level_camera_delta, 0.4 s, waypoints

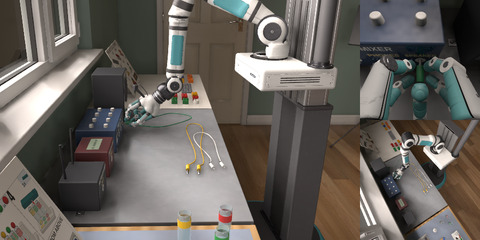R -206 569 1525, -74 67 -3, 51 60 62, 28, tips 0 -26 147, 23 -8 147, 12 14 145, 12 -17 93, -17 -6 145. Base. Camera 1357, 0 35 94, 100 -1 0

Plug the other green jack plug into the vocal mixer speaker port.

R501501500499500499499t500500500i500500500m498499501r500500500l501501501 B500500500
